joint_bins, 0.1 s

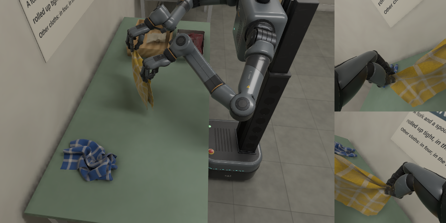R joints 67 38 -66 102 29 -59 63, 649 68 249, 29 13 -95, 87 39 32, 0, tips 17 34 125, 24 51 125, 6 50 126, -14 43 56. L joints 13 61 -20 135 12 -89 71, 545 298 252, 30 13 -95, -86 -39 -33, 0, tips 16 -35 124, 24 -50 125, 6 -50 125, -14 -43 56. Torso joints 668. Base. Camera 391 1151 963, 5 -68 -73, -100 -8 1

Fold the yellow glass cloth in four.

131 126 125 118 134 141 120 0 128 128 128 128 128 128 128 128 128 128 128 128 133 125 122 125 122 121 134 0 128 128 128 128 128 128 128 128 128 128 128 128 129 128 128 128
